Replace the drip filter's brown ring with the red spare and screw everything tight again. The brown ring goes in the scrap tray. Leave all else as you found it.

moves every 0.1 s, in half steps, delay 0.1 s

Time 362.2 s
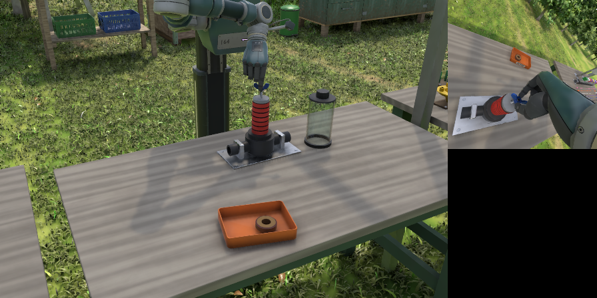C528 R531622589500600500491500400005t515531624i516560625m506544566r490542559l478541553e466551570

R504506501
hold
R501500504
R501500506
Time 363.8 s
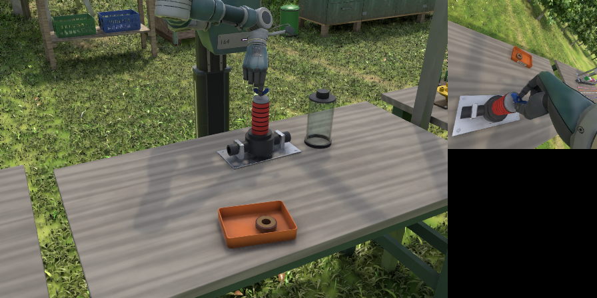C528 R531627589500600500491500400005t516531624i516560625m506544567r490542559l478541553e468553570

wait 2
Rt501503500i500496499
Rt500501500i500499500
Rt500499500i500501500
Rt500499500i500501500
Rt500498500i500502500
Rt500497500i500502500
Rt500494500i500507500m500500501r500500501l500500501
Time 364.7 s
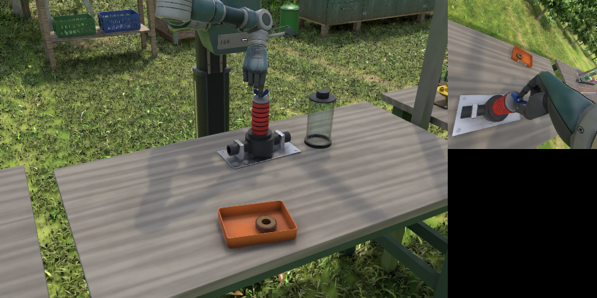C528 R531627589500600500491500400008t516530624i516562626m506545567r490542559l478541553e468554569

R502498502t500489500i500512500m500500502r500500502l500500502
R503496507t499487500i499515500m500501503l500500503
R504494511t499491500m500500502r500500502l500500502
R506494515t500495500m500499505r500500502l500500502e510486504
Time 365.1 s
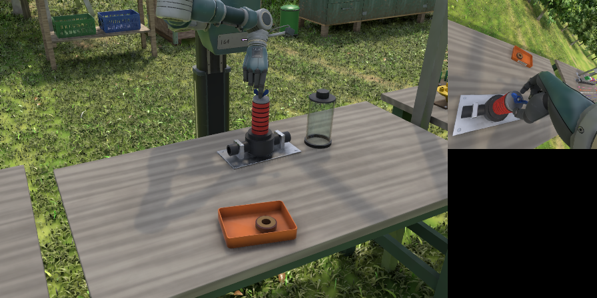C528 R531627589500600500491500400027t515518625i515575626m506545569r490542561l478541556e468554569

R503494517r500500502e511476508
R491496519m500499504r500500502e502468511
R478498521l500500501e491478507
R477498527r500499501e495490503
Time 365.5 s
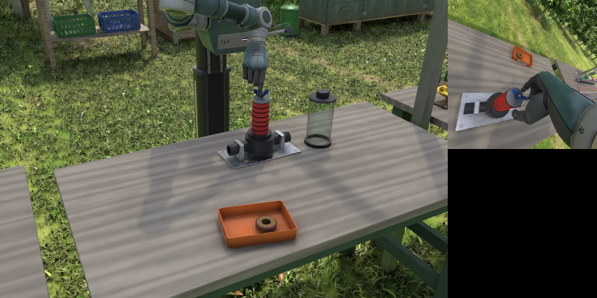C528 R530626592500600500491500400031t515515625i515578626m506543574r490542563l478541557e471549571

R485500532r500499501
R500500536l501499501
R512500537r500499501e540482513
R523500532e545468520
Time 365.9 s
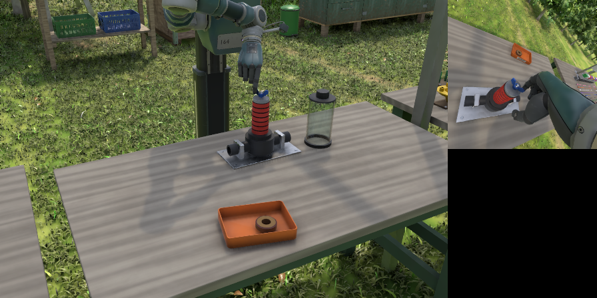C528 R527626598500600500491500400032t515515625i515581626m506543574r490541564l478540558e473548572

R533500522i501495500r500499501e542476517
R537500508l500499501
R538500492i501494499r500500501
R533500475i501495499
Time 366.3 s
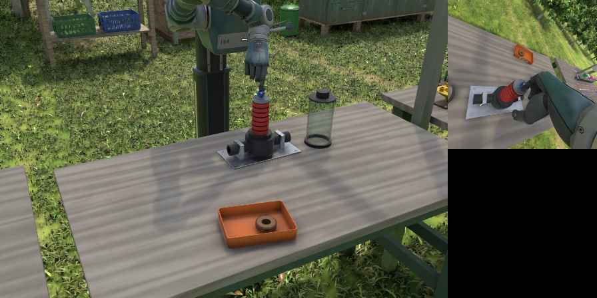C528 R534626602500600500491500400031t515515625i514578626m506543574r490540566l478539559e482543575

R523500461
R501500458i501501500
R478500460i501504501
R461500477i500505501
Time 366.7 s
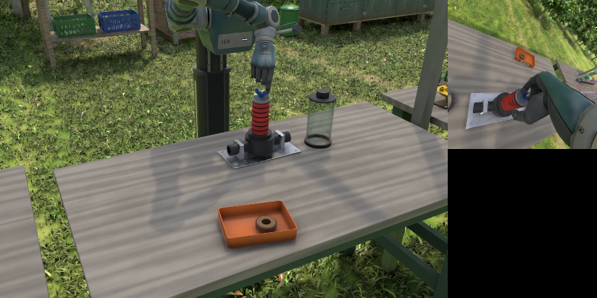C528 R537626594500600500491500400028t515515625i516573624m506543574r490540566l478539560e479544574

R454502498i499506501
R458500523i499506501
R471500542
R496500550i499501500
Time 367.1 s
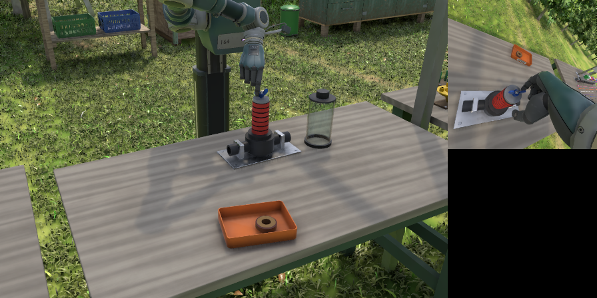C528 R528626594500600500491500400032t515515625i516581626m506543574r490540566l478539560e470544573

R518500548i499499499
R539500533i499497499
R548500514i500494499
R546500490i501493500
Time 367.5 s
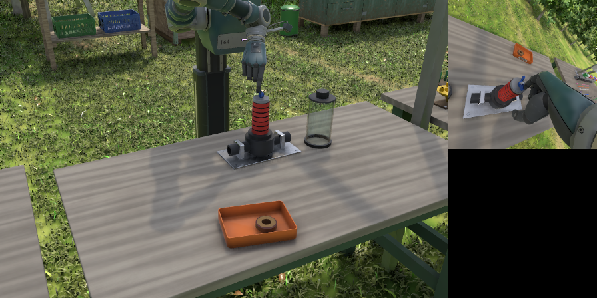C528 R532626602500600500491500400033t515515625i513584625m506543574r490540566l478539560e480544574

R537500470i502493500e498500500
R515500456
R491500454
R469500466
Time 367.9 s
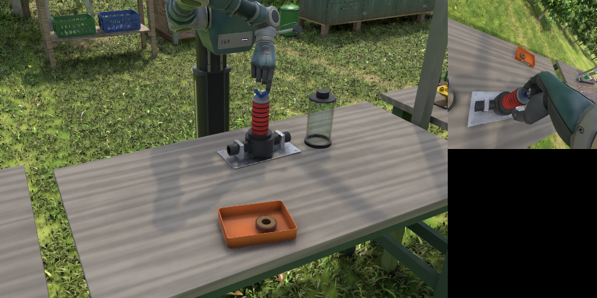C528 R537626595500600500491500400029t515515625i515574625m506543574r490540566l478539560e481544575

R456500484i500504501
R454500510i500504501
R460500530i499505501
R482500546i499503500
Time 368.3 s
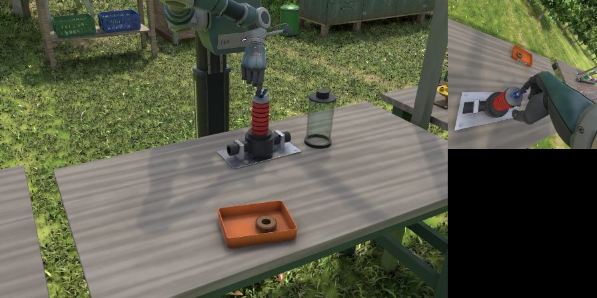C528 R529627593500600500491500400031t515515625i516578626m506543574r490540566l478539560e471544573

R504500551
R527500543
R544500528i500496500
R548500502i500494500
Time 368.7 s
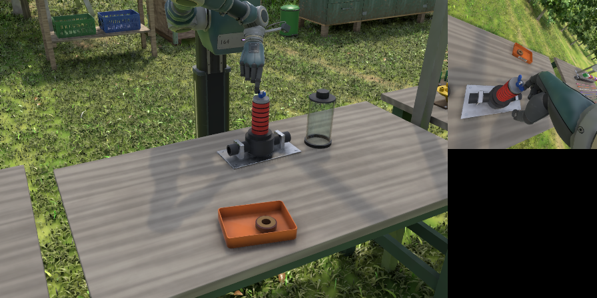C528 R530627601500600500491500400033t515515625i514583626m506543574r490540566l478539560e478544574

R544500481i501493500
R529500462i502494500
R508500453
R481502458i501501500
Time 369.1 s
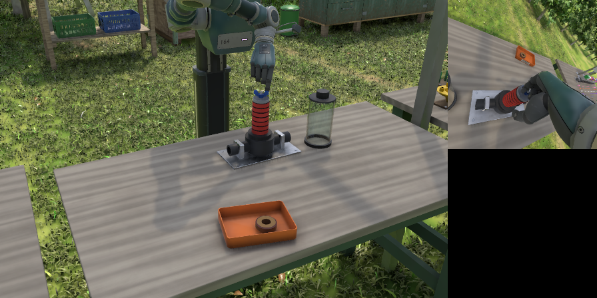C528 R538627597500600500491500400029t515515625i515574625m506543574r490540566l478539560e482545575

R462500473i500504500e446496493
R454500496i500505500e456490499
R457500517i499506500e470494499
R469500537
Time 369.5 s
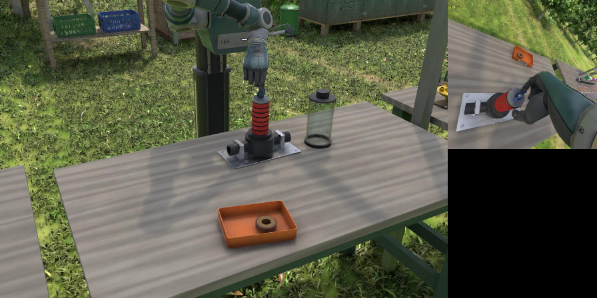C528 R530627592500600500491500400030t515515625i516577625m506543574r490540566l478539560e472544573

R490500549i499502500
R516500549i499499500
R534500538i499497500
R546500516
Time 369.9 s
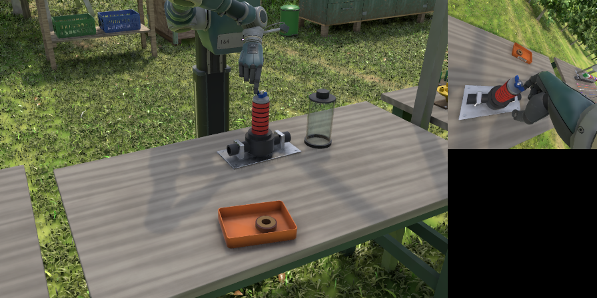C528 R529627601500600500491500400033t515515625i514583625m506543574r490540566l478539560e477544574

R548500494i501494500
R537500472i502493500
R525500460
R504502462i501499500
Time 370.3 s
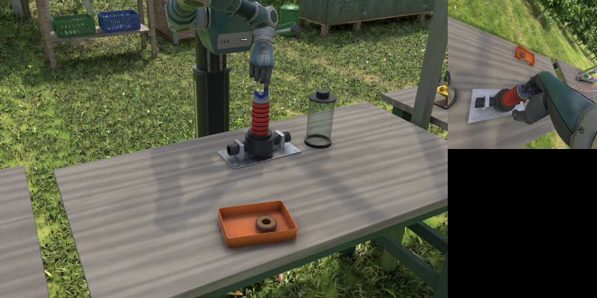C528 R537627598500600500491500400029t515515625i515575625m506543574r490540566l478539560e483545575

R490500474
R483500483i500503500
R480500488i500504500
R477500494i500506501
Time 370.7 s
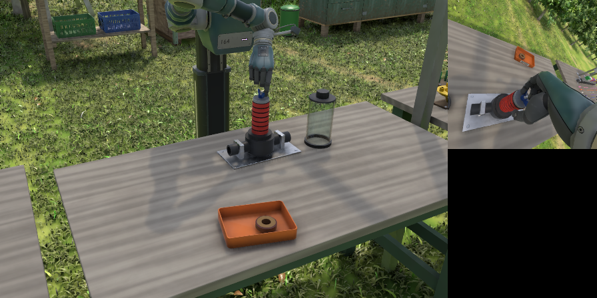C528 R535627592500600500491500400028t515515625i516574625m506543574r490540566l478539560e477545573

R476500500
R477500506i499505501
R478500510i499504500
R481500517i498503500
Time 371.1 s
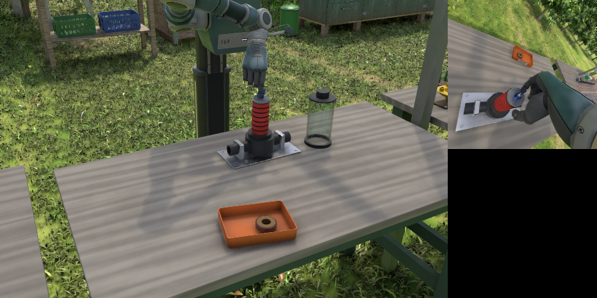C528 R530627592500600500491500400031t515515625i516579626m506543574r490540566l478539560e472545573

R485500520i498501499
R491500515i498499499
Ri499497499
Ri499496500
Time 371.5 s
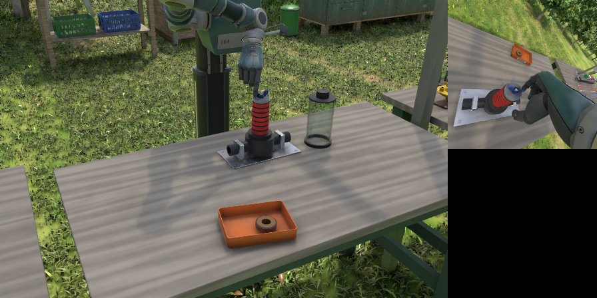C528 R528627594500600500491500400033t515515625i515583625m506543574r490540566l478539560e471545573

Ri500495500
R499498506i500495500
R500498510i500494500
R500500514
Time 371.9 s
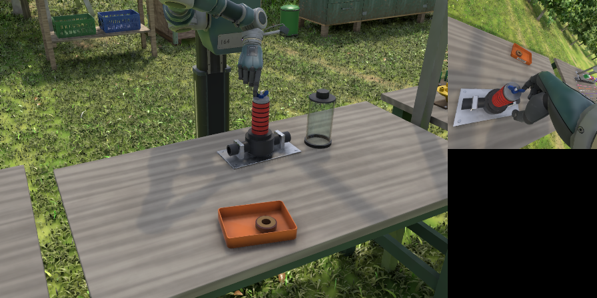C528 R527627595500600500491500400032t515515625i515581625m506543574r490540566l478539560e471545573

R501500516i500494500
R501500516i500493500
R503500517i500492499
R505500517
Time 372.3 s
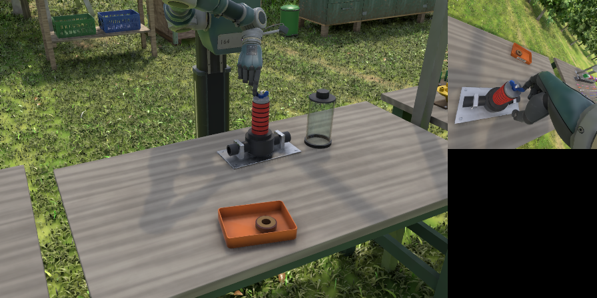C528 R527627597500600500491500400033t515515625i514582626m506543574r490540566l478539560e473545573

R505500517i501491499e513494504
R507500517i501491499
R510500516i501490499
R511498516i501489499
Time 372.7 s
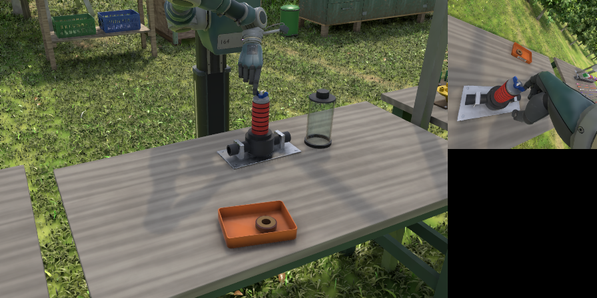C528 R528627599500600500491500400033t515515625i514582625m506543574r490540566l478539560e476544574

R512498514i502488499
R500500502i502487499
Ri503486499
Ri502487499
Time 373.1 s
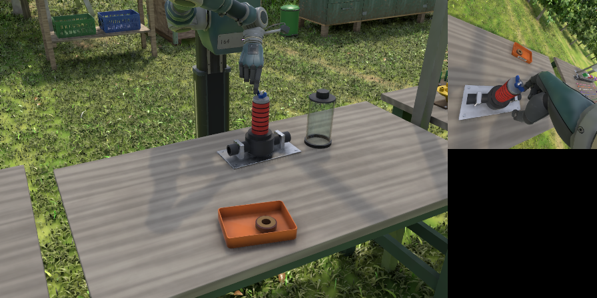C528 R528627599500600500491500400031t515515625i514578625m506543574r490540566l478539560e477544574

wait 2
Ri501491499
R501498506
R498492500
R497484493i502492500
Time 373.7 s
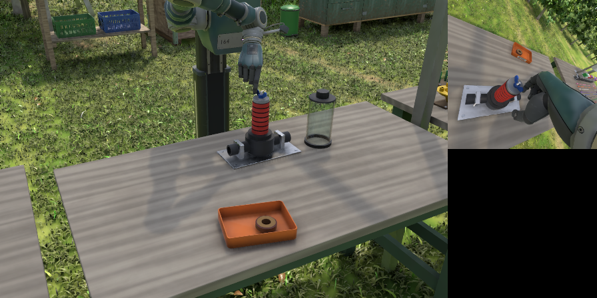C528 R528627599500600500491500400030t515515625i515576625m506543574r490540566l478539560e476544574

R499472496i501494500
R500460500i501498500
R502444502i500502500
R502440502i499507500
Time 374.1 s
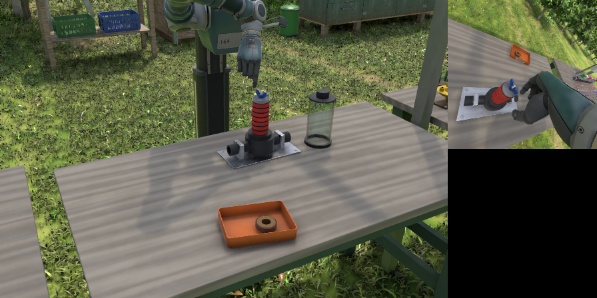C528 R527621598500600500491500400026t515515625i516570625m506543574r490540566l478539560e471541575

R502462502i499507501
Ri499506500
hold
hold
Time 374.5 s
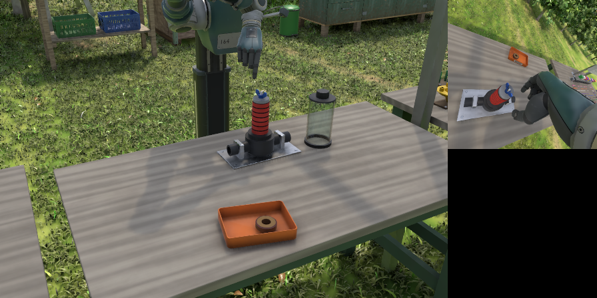C528 R527614598500600500491500400030t515515625i515578625m506543574r490540566l478539560e468537577

Ri500501500
Rt500496500i501506501m500500506
Rt500487501i503515502m499506526
Rt500480500i505519500m499531545
Rt500480499i505517499m501556543
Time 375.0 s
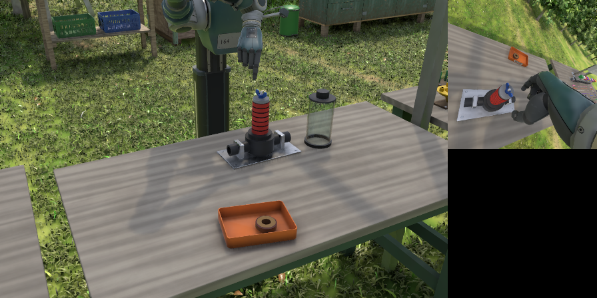C528 R527614598500600500491500400038t515511625i516585627m505543583r490540566l478539560e468537577

Rt500484497i502508498m504551526
Rt500491498i503506499m500535506
Ri503503499m500516500
hold
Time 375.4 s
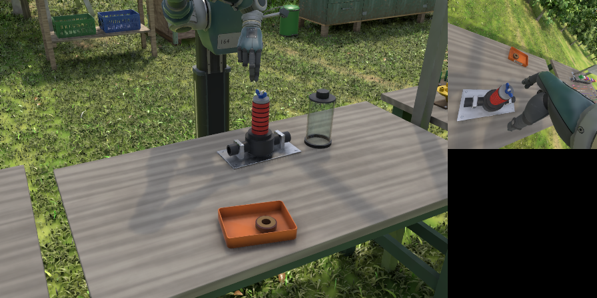C528 R527614598500600500491500400095t515489623i522601626m508598626r490540566l478539560e468537577

hold
R529504507500492500500t500504501i500497500m499496499
R559508512500484500500t500509501i500492500m500490499
R586514517500476500500t500513501i500490500m500489500
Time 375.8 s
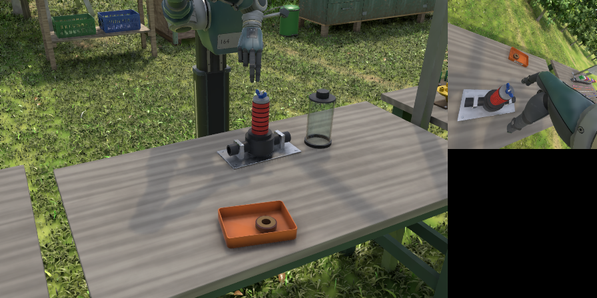C528 R527614598500600500492500400096t515488623i524603625m507606626r490540566l478539560e469537576

R602518519500472500500t500514500m500488500e578510507
R612520523500468500500t500513500i500492499m500488500
R616520523498468500500t500512500i500490500m500488500
R618520524498466498500i500490500m500495500
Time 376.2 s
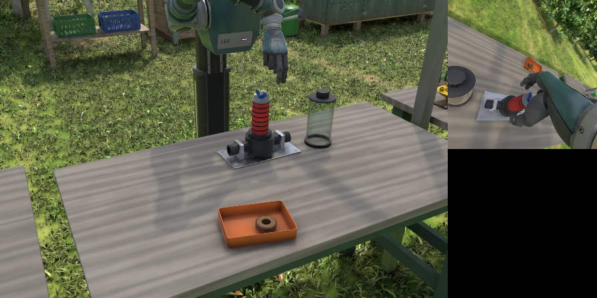C528 R549618602499600500513501401071t515505624i524591626m506590625r490540566l478539560e486540578

R616520521500466498500i500495500m500495500e571542510
R606520520500470498500t500503500i500500499m500498500e561574496
R594518518500474498500t500509499i500497499m500494499r500500498l501501498e552594491
R573514514500480498500t500501500i500498500m500499500r500500499l501500500e538584492
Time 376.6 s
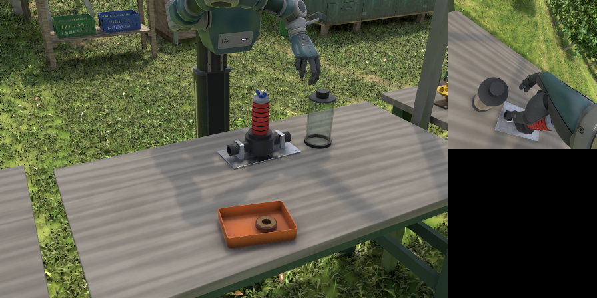C528 R571622606499600500533500406055t515512624i524582626m506583625r490540566l478539560e502549580

R549508510498484500500t500498500i500499500r500500501e525560496
R525504506r500500501e512532498
Ri500501500
R500500502500500498500
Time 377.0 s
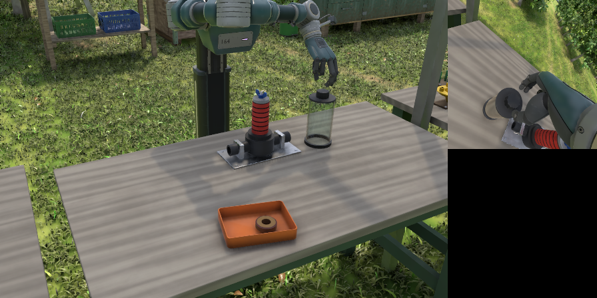C528 R585624608499600500546500411052t515513624i524581625m506581625r490540566l479539560e508562579

hold
R500502500t500503500i500497500m500497500
R500520498t500506500m500498500e499528494
R501538496t500502500i500498500e500556490
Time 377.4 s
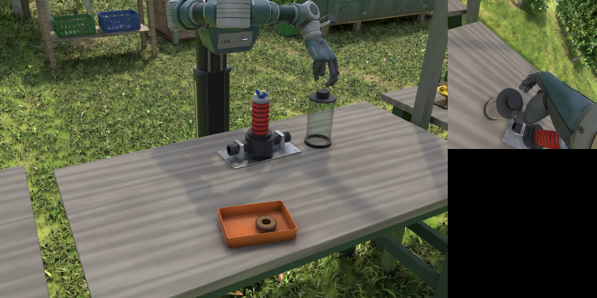C528 R585625608500600500546500411053t515513624i524581625m506581625r490540566l479539560e508562579

R501548496t500505500i500497500m500497500e500570490
R500544498t500499500i500500501m500499500e497564491
R500526502e499542496
R499510504i500501500e500512500
